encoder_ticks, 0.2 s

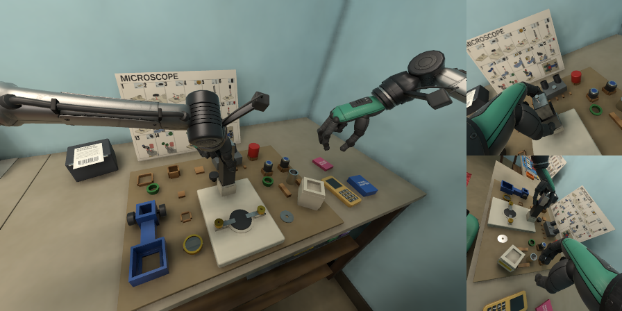R joints 114 81 -90 87 122 -81 -56, 500 -404 183, 0 -1 -100, 46 89 -1, 28, tips 15 25 124, 24 68 126, 6 68 125, -10 40 66, -21 39 60. L joints 122 15 -105 101 65 -65 112, 537 -108 147, 6 -34 -94, -99 -16 -1, 44, tips 15 -17 125, 24 -76 125, 6 -76 126, -10 -40 64, -22 -39 58. Torso joints 183. Base. Head -14 26. Camera 183 -23 441, 76 -22 -61, -24 -97 5
3346,2973,1022,3037,3431,1126,1409,28,15,25,124,24,68,126,6,68,125,-10,40,66,-21,39,60,3434,2221,856,3201,2790,1307,3317,44,15,-17,125,24,-76,125,6,-76,126,-10,-40,64,-22,-39,58,183,0,0,2048,1885,2343

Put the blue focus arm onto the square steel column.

3346,2973,1022,3037,3431,1126,1409,28,15,25,124,24,68,125,6,67,125,-10,41,66,-21,39,60,3434,2221,856,3201,2790,1307,3316,44,15,-17,125,24,-76,125,6,-76,125,-10,-40,66,-22,-39,59,183,0,0,2048,1886,2343
